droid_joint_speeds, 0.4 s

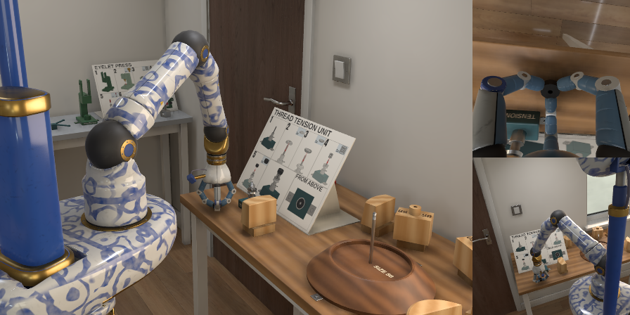R joints -2 52 10 99 -16 30 -19, 530 85 8, 0 1 -100, 75 66 0, 21, tips 0 -19 132, 16 9 132, -16 9 132. Torso joints 585. Base. Camera -722 -927 719, 76 57 -32, 60 -80 0

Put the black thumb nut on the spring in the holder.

[0.32, -0.31, 0.40, 0.04, -0.26, 0.37, -1.01, 0.95, 0.000, 0.000, 0.000, 0.000, 0.000, 0.000, 0.000, 0.000, 0.000, 0.000, 0.000, 0.000, 0.000]
